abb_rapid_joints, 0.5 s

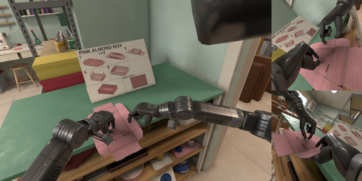R joints 48 50 -47 118 46 -35 26, 528 -96 870, 35 44 -83, 70 47 55, 19, tips 14 22 125, 15 68 125, 6 44 74, -10 40 66, -21 39 60. L joints 65 30 -56 101 57 -53 7, 559 -3 868, 22 -27 -94, -57 74 -35, 0, tips 15 -40 123, 16 -59 126, 6 -43 74, -10 -40 66, -22 -39 60. Torso joints 199. Camera 117 113 1319, 74 -42 -52, -53 -85 -7
T_ROB_R: MoveAbsJ [47.5,50.2,-46.6,117.8,46.1,-34.6,26.4], vmax, fine, tool0;
T_ROB_R: g_MoveTo 18.7;
T_ROB_R: Set_thumb [13.9,22.2,124.6];
T_ROB_R: Set_index [15.2,68.2,125.2];
T_ROB_R: Set_middle [6.0,43.6,74.3];
T_ROB_R: Set_ring [-10.0,40.0,66.3];
T_ROB_R: Set_little [-21.5,39.1,59.9];
T_ROB_L: MoveAbsJ [64.9,29.8,-55.5,101.2,57.5,-52.6,6.5], vmax, fine, tool0;
T_ROB_L: g_MoveTo 0.0;
T_ROB_L: Set_thumb [15.1,-39.5,122.9];
T_ROB_L: Set_index [15.8,-58.6,125.8];
T_ROB_L: Set_middle [6.1,-43.3,74.4];
T_ROB_L: Set_ring [-9.8,-40.2,66.0];
T_ROB_L: Set_little [-21.7,-38.7,59.8];
Set_torso [198.6];

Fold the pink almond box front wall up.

T_ROB_R: MoveAbsJ [55.1,45.2,-48.4,114.3,47.6,-39.3,27.1], vmax, fine, tool0;
T_ROB_R: g_MoveTo 5.5;
T_ROB_R: Set_thumb [16.3,28.4,124.1];
T_ROB_R: Set_index [15.3,68.7,125.3];
T_ROB_R: Set_middle [5.9,43.9,73.3];
T_ROB_R: Set_ring [-10.0,40.1,66.7];
T_ROB_R: Set_little [-21.3,39.5,59.8];
T_ROB_L: MoveAbsJ [64.3,29.6,-55.9,100.7,57.1,-52.1,6.3], vmax, fine, tool0;
T_ROB_L: g_MoveTo 7.1;
T_ROB_L: Set_thumb [15.0,-28.4,126.1];
T_ROB_L: Set_index [15.7,-58.6,125.8];
T_ROB_L: Set_middle [6.0,-43.4,74.6];
T_ROB_L: Set_ring [-9.6,-40.3,66.0];
T_ROB_L: Set_little [-21.5,-38.9,60.0];
